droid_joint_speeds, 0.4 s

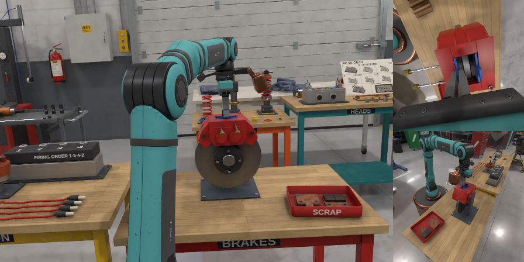R joints 4 8 80 0 92 71, 740 -45 1055, 0 0 -100, 96 27 0, 4. Base. Camera -517 -306 1322, 93 28 -25, 27 -96 -6

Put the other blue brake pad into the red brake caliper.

[0.00, 0.00, 0.01, 0.00, -0.01, 0.00, 0.72, 0.000, 0.000, 0.000]
